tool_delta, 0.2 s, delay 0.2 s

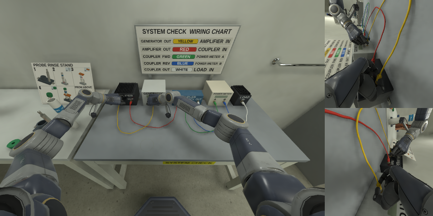R -64 527 595, -5 71 70, -100 0 -7, 3, tips 19 33 107, 19 58 107, 7 45 63, -10 43 56, -22 42 51. L -309 526 599, 1 72 70, -100 0 2, 3, tips 20 -34 106, 19 -58 108, 7 -45 63, -10 -43 56, -22 -42 51. Base. Head 0 44. Camera 567, 0 69 72, 100 0 0

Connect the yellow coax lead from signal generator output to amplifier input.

R494498507500496500497t501519490i504483489m500500499r500500500l500500500 L493501507500500500497t501480489i503518489m500500500r500500500l501501500 B500500500
